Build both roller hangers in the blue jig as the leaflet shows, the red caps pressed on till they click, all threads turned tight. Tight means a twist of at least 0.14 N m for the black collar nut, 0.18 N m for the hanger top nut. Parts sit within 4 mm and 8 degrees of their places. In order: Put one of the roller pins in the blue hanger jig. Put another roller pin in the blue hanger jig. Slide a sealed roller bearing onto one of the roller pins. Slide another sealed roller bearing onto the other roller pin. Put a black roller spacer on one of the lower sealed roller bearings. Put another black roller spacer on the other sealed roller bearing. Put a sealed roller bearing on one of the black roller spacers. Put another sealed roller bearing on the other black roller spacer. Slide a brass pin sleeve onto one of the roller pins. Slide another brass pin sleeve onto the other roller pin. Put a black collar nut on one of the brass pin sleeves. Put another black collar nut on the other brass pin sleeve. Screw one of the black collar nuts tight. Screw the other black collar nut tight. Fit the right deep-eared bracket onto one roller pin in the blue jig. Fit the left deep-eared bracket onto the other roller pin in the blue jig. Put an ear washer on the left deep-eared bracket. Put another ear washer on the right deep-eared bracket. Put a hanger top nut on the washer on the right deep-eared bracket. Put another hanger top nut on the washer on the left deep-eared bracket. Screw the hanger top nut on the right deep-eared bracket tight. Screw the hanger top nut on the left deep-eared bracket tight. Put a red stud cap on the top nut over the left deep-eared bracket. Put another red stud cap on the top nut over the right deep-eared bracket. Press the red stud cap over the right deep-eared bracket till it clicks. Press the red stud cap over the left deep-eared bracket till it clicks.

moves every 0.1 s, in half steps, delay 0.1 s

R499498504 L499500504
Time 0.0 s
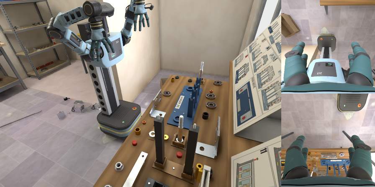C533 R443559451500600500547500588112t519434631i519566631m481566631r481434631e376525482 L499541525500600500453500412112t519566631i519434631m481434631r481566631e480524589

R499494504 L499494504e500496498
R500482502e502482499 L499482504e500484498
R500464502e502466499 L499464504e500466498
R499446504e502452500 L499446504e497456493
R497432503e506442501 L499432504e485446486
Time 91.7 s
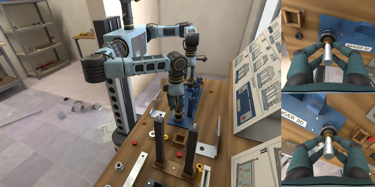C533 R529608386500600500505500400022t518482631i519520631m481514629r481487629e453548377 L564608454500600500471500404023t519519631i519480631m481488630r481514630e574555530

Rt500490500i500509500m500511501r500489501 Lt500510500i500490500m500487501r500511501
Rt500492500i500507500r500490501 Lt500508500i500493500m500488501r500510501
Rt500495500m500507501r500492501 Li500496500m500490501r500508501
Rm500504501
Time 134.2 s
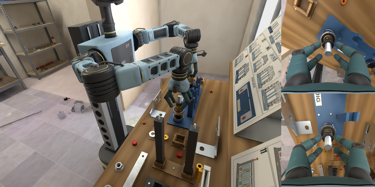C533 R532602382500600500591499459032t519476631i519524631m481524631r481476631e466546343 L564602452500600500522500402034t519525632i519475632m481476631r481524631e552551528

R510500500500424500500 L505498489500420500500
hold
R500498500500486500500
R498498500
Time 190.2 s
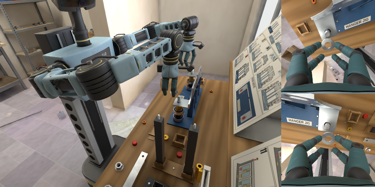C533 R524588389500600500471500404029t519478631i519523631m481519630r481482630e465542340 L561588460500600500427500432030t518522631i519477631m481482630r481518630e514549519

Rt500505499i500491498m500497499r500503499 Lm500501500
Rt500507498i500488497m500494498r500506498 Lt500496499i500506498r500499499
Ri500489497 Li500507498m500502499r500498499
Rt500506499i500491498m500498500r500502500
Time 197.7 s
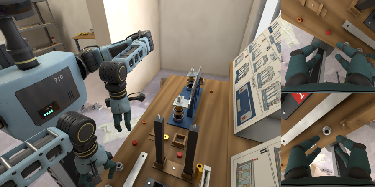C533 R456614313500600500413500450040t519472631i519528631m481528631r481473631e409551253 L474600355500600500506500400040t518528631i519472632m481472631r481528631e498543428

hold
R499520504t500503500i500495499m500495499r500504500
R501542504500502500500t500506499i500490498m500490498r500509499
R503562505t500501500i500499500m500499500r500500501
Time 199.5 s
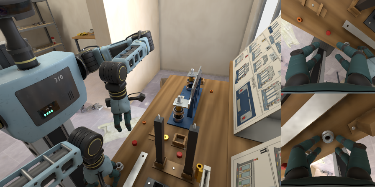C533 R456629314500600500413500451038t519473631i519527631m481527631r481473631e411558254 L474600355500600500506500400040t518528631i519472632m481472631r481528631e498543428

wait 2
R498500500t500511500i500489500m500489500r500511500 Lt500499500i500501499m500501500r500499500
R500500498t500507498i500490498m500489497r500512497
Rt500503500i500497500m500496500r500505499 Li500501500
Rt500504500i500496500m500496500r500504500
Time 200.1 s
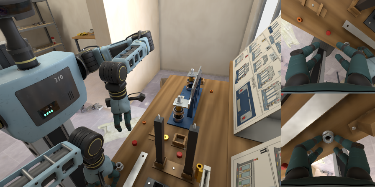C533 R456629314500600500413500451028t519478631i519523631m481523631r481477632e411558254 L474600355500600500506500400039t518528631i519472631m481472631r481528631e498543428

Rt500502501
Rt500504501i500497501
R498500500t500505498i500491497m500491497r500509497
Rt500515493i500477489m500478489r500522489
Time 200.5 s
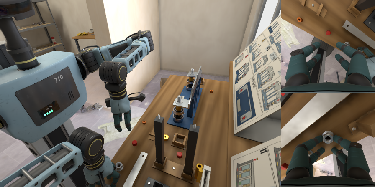C533 R457629313500600500413500451021t519481631i519519631m481517631r481483631e411558254 L474600355500600500506500400038t518527631i519473631m481473631r481527631e498543428

Rt500520490i500470484m500472485r500528484
Rt500516493i500475488m500483491r500517491
Rt500516494i500475489m500488494r500513494
Rt500515495i500477490m500489495r500511495
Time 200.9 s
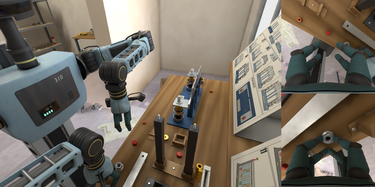C533 R457629313500600500413500451018t519483630i519517630m481505626r481495626e411558254 L474600355500600500506500400038t518527631i519473631m481473631r481527631e498543428

Rt500514495m500490495
R498494501t500513495i500479491m500491495r500509495
R498476501t500512496i500481493m500492497r500508497
R500450500498496500500t500511496i500482493m500494497r500506497
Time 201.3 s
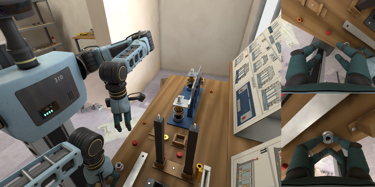C533 R457629313500600500413500451018t519483630i519517630m481506627r481494627e411558254 L474600355500600500506500400038t518527631i519473631m481473631r481527631e498543428

R510416494498480500500t500510497i500483494m500495498r500505498
R523388489500456500500t500509497i500484494m500496498r500504498
R540372478500422500500i500485494
R551366473500392500500i500486495m500497499r500503499e506446510 L498500500
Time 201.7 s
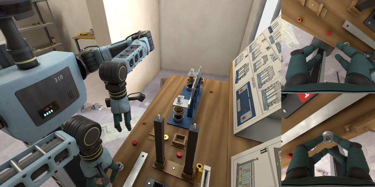C533 R459615312500600500421500439019t519483630i519518631m481506627r481494627e410553254 L474600355500600500506500400038t518527631i519473631m481473631r481527631e498543428

R559368468500374500500t500508498e509448512 L494506490
R559374466500364500500i500487495m500498499r500502499 L488512481
R559380466500362500500 L481522467
R557386466500360500500t500507498i500488496m500499500 L474532453
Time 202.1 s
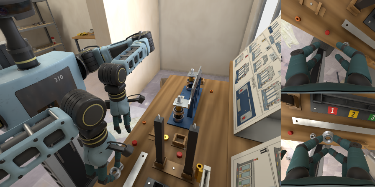C533 R467596307500600500469500405019t519483631i519518631m481507627r481493628e411545255 L474601354500600500506500400038t518527631i519473631m481473631r481527631e498543426

R559384466500360500500i500489497r500501500 L467542437
R559384466498362500500t500506498i500490497m500501500r500499500e531454536 L461550427
R561380465498370500500e529438544 L459554421
R561382467498382500500t500505498i500491497m500501500r500499500e525426551 L459554421
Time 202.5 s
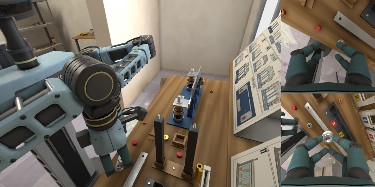C533 R478575301500600500553500415019t519483631i519518631m481508628r481493628e416540259 L468608343500600501506501400038t518527631i519473631m481473631r481527631e499545415

R551398473500408500500e519434550 L463552430
R538422478500436498500t500506498e513444542 L468548441
R524452487499464498500t500507498i500488496m500498499r500502499 L477540458
Rt500508498i500486495m500496499r500504499 L484532472
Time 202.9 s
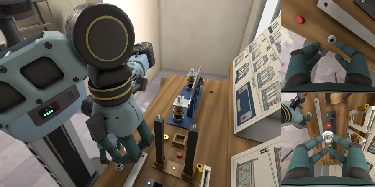C533 R486560296499600501587501450019t519482631i519518631m481508628r481492628e419529267 L463617332500600501506501400038t518527631i519473631m481473631r481527631e497549400

L491520486
hold
Rt500507498i500488496m500499500r500501500
Rt500506498i500490496m500501500r500499500 L498500501
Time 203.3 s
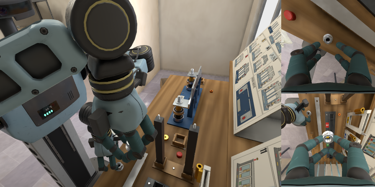C533 R488558295500600500589500454019t519483631i519518631m481507628r481493628e420526269 L461620329500600501506501400038t518527631i519473631m481473631r481527631e495551396

Rt500505498i500492497m500502500r500498500
Rt500504499i500493498m500503501r500497501
hold
Rt500506498i500490497m500499500r500501500
Ri500489496m500498499r500502499 L499500504
hold
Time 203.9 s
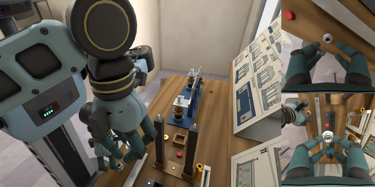C533 R488558295500600500589500454019t519482631i519518631m481509629r481491629e420526269 L461620329500600500506500400038t518527631i519473631m481473631r481527631e496551396

Ri500490496
hold
hold
Rt500507498i500489497m500499500r500501500 L501510502500502500500
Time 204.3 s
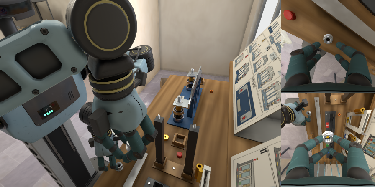C533 R488558295500600500589500454019t519482631i519518631m481508628r481492628e420526269 L461620330500600500506500400038t518527631i519473631m481473631r481527631e496551396

Ri500489496m500498499r500502499 L501522502
L501534502
Rm500499500 L501540502
L500536502
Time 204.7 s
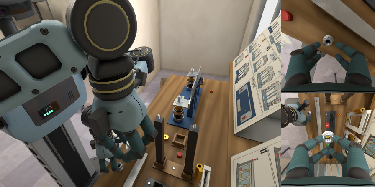C533 R488558295500600500589500454019t519482631i519518631m481507628r481493628e420526269 L462624330500600500506500400038t518527631i519473631m481473631r481527631e496553396

Rt500506498r500501500 L500528502
L498516501
L498508501
Ri500490497m500500499r500499500
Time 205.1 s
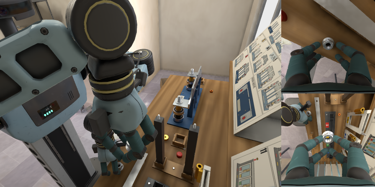C533 R488558295500600500589500454019t519482631i519518631m481508628r481493628e420526269 L462628330500600500506500400038t518527631i519473631m481473631r481527631e496555396

hold
hold
Rm500499500r500501500 Lt500494500i500506500m500506500r500494500
Rt500507498i500488496m500498500r500503499 Lt500497499i500505499m500504499r500496499
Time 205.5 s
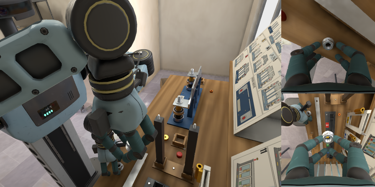C533 R488558295500600500589500454019t519482631i519518631m481508627r481492628e420526269 L462629330500600500506500400038t518527631i519473631m481473631r481527631e496555395

Rt500508497i500487495m500497499 Lt500488497i500519494m500518495r500482495
Lt500495500i500505500m500504500r500496500
Rt500507498i500488496m500499500 Li500503501m500502501r500498501
Lt500504501i500496501m500500502r500500502
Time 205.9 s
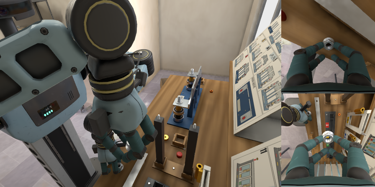C533 R488558295500600500589500454019t519483631i519518631m481507627r481493628e420526269 L462629330500600500506500400022t518520630i519482630m481483629r481517629e496555395

Lt500491497i500516494m500514495r500486495
Ri500489496r500501500 Lt500479491i500531484m500530485r500470485
Rt500506498 L500496502t500473487i500538477m500535478r500465478
Ri500490497m500500499r500499500 L500476502t500476489i500534480m500523486r500478486
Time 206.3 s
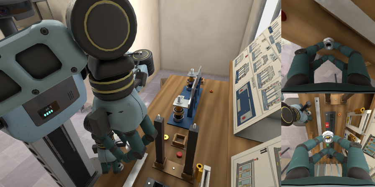C533 R488558295500600500589500454019t519482631i519518631m481507628r481493628e420526269 L462629330500600500506500400018t518519630i519484630m481494626r481506626e496555395

Rm500501500 L501452504t500478490i500532482m500520488r500480488
L516426520498496500500t500480492i500530484m500517490r500483490
L536408541500488500500t500481492i500528486m500516491r500485491
Rt500507498i500489496m500498500r500502500 L566406571500480500500t500482493i500526487m500514492r500486492
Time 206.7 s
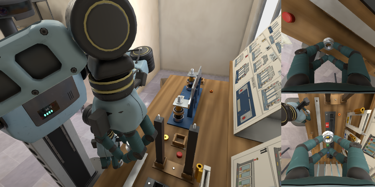C533 R487558295500600500589500454019t519482631i519518631m481508628r481492628e420526269 L463621331500600500507500400018t518518630i519484630m481495626r481505626e496552397

Ri500488496r500502499 L589412594500470500500t500483494i500525488m500513493r500487493
Rm500498499 L603422612500464500500t500484495i500525489m500512494r500488494
Ri500489496 L610428620500458500500i500524489e494474652
Rt500506498m500500499r500501500 L611432624502454500500t500485495i500523490m500511495r500489495e481478645
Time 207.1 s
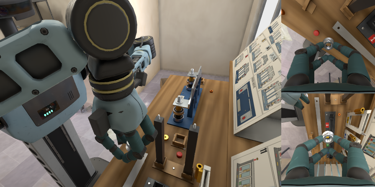C533 R488558295500600500589500454019t519483631i519518631m481507628r481493628e420526269 L475608343500600499520499402018t518518630i519484630m481495627r481506627e499546416

Ri500490496m500501500r500500501 L613434625502452500500t500487495i500521491m500509496r500491496
L613434623502454500500t500488496i500519492m500507497r500493497
Ri500489496m500499500r500501499 L613436623502456500500t500490496i500517493m500505497r500495497
L608438617502460500500t500491497i500516494m500504498r500496498
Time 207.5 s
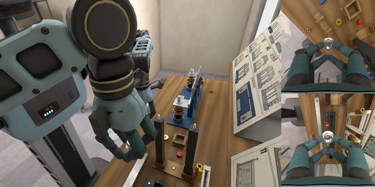C533 R488558295500600500589500454019t519482631i519518631m481508628r481492628e420526269 L496596365500600499547499412018t518518631i519483630m481494627r481506627e495544440

L600444609502466500500i500515495m500503499r500497499
L580454588502476500500i500514495
Rt500507498 L558464567502484499500
R496498499i500488496m500498500 L534478541t500492497m500503498
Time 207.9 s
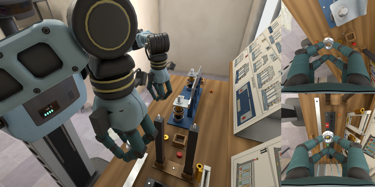C533 R488558296500600499589500454019t519482631i519518631m481508628r481493627e420526269 L512587381499600498562499421019t518518631i519483631m481494628r481507627e490545453

Rm500498499 Lr500497499
Li500514495m500502499r500498499
Lr500497499
Lt500491497i500516494m500504498r500496498
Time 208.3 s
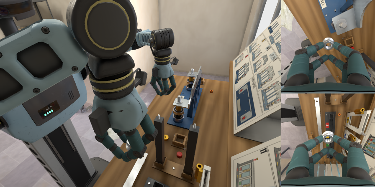C533 R488558296500600499589500454019t519482631i519518631m481507628r481493628e420526269 L516586385500600499564499423019t518518630i519483631m481493627r481507628e488545455

hold
hold
hold
L497498497
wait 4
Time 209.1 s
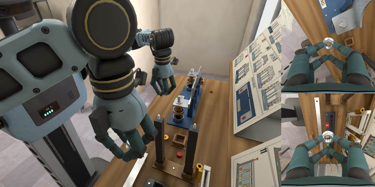C533 R488558296500600499589500454019t519482631i519518631m481507627r481493628e420526269 L516586385500600499564500423019t518518630i519483631m481494627r481506627e488545455

B500502500
B500509500
B500520500
B500530501
B500539501
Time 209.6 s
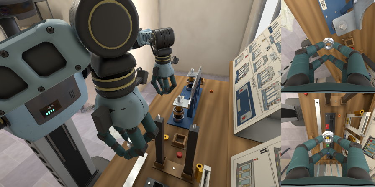C533 R489558298500600500589500454019t519482631i519518631m481507627r481493628e421526272 L517585387500600500564500423019t518518630i519483631m481494627r481506627e490545459

B500547501
B500553501
B500557501
B500559501
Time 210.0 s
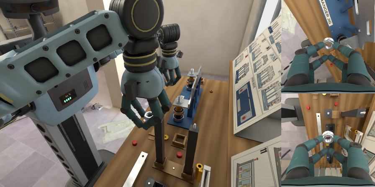C533 R497558314500600500589500455019t519482631i519518631m481507627r481493628e431526290 L525585403500600500564500423019t518518630i519483631m481494627r481506627e499545477

B500560501
B500560502
B500558502
B500553501
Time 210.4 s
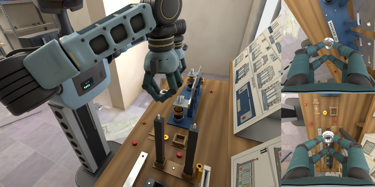C533 R509558338500600499589500455019t519482631i519518631m481507627r481493628e443526314 L537586427500600499564500423019t518518630i519483631m481494627r481506627e511545501

B500547501
B500540501
B500531501
B500521500
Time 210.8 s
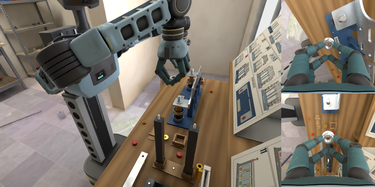C533 R521558361500600499589500455019t519482631i519518631m481507627r481493628e453526333 L548586450500600499565499424019t518518630i519483631m481494627r481506627e520545520

B500511500
hold
hold
hold
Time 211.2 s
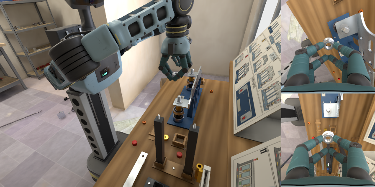C533 R524558366500600499589500455019t519482631i519518631m481507627r481493628e456526338 L551586455500600499565499424019t518518630i519483631m481494627r481506627e523545525

hold
hold
hold
hold
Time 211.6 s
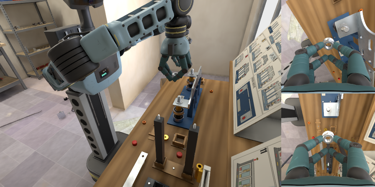C533 R523558366500600499589500455019t519482631i519518631m481507627r481493628e456526338 L550586455500600499565500424019t518518630i519483631m481494627r481506627e522545525

hold
R501516506 L503498495500508500500
R505538515 L512498491500518500500
R512570527 L520498486500530500500
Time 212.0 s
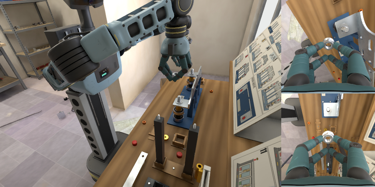C533 R523558366500600499589500455019t519482631i519518631m481507627r481493628e456527338 L550586455500600499565500424019t518518630i519483631m481494627r481506627e522545525

R516594537 L522496483500540498500
R519608541 L522496483500544498500i499517493
R519610543 L522496483500544498500
R514592536502502499500 L522496485500538500500
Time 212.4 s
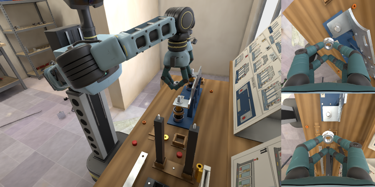C533 R526569370500600499589500455019t519482631i519518631m481507627r481493628e459532338 L554585453500600500551500414019t518518630i519483631m481494627r481506627e524544522

R510570529 L518496486500530500500
R504540517 L510498490i499517493
R500520508 L503498495500510498500i499517493
Li499517493
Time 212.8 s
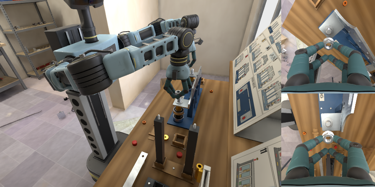C533 R529585376500600500589500455019t519482631i519518631m481507627r481493628e462537339 L558585450500600500531500405019t518518630i519483631m481494627r481506627e526544519

Li499517493
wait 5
R497498497
hold
hold
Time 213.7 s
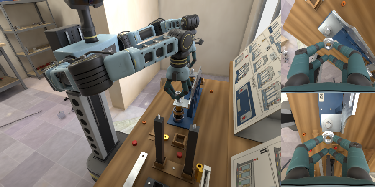C533 R529586377500600500589500454019t519482631i519518631m481507627r481493628e462538339 L558585450500600500529500404019t518518630i519483631m481494627r481506627e526544518

hold
R503508513 L511508505
R508516527 L524516512
R511522531 L532522514
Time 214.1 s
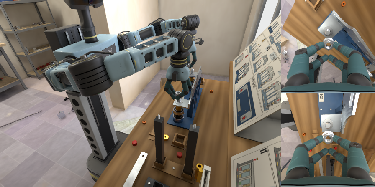C533 R529586377500600500589500454019t519482631i519518631m481507627r481493628e462538339 L559586450500600500529500404019t518518630i519483631m481494627r481506627e526544518

R510522529 L528524513
R506520520 L517522508
R502520511 L505520503
R498524501 L500522500
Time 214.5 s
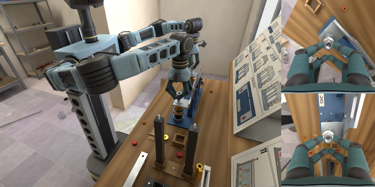C533 R532590382500600500589500455019t519482631i519518631m481507627r481493628e465539342 L564590452500600500529500404019t518518630i519483631m481494627r481506627e526546518

R496528499 L498526500
R496530499e504508501 L498528500
R496526499 L496526499
R496518499 L496518499
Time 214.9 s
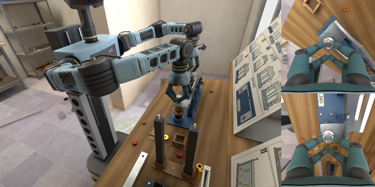C533 R532594382500600500589500454019t519482631i519518631m481507627r481493628e466541342 L564594452500600500529500404019t518518630i519483631m481494627r481506627e526547519

hold
hold
hold
R491504502500542500500t500508497i500487495m500498499r500503499 L497502505500542500500t500488496i499520491m500508496r500492496
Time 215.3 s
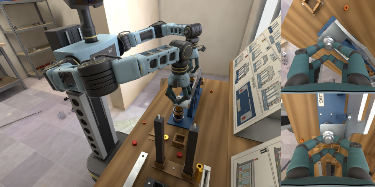C533 R532596382501600500589499454019t519483631i519518631m481507627r481493628e466541342 L564596452501600500529500404019t518518630i519484630m481494627r481506627e526548519

R486502507500584502500t500509497i500484494m500495498r500505498 L497502514502584500500t500487496i499522490m500510495r500491495e497496505
R483502512500618502500t500510497r500506498 L500502518502618500500i499522490r500490495
R484502517500630502500i500483493m500494497r500506497 L501500521501632502500i499522489
R487504520500636500500i500483494 L506502520500636502500i499522490
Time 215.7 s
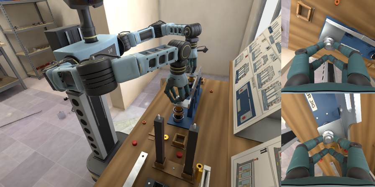C533 R530596383500600500561500421018t519483631i519518630m481506627r481494627e465540342 L564596454501600500486500401018t518518630i519484630m481494627r481506627e526548520

R491504522500636500500m500495498r500505498 L510502519500636502500
R495502521500638500500i500484494e508482518 L513502515500638500500
R499502522500638502500e509482523 L515502514502638500500i499521491r500492496
R503502521500638502500e511482525 L518502510502638500500
